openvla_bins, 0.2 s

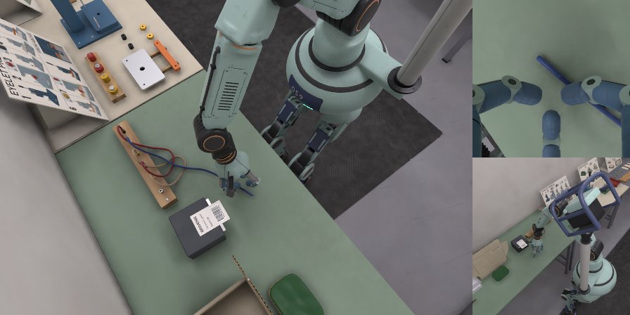R 22 74 868, 32 53 79, -83 -24 50, 21, tips 0 -18 133, 16 9 133, -16 10 133. Base. Camera 856, -4 -40 -91

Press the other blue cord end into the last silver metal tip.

130 133 130 129 128 128 38 128 128 128 128 128 128 128 128 128 128 128 128
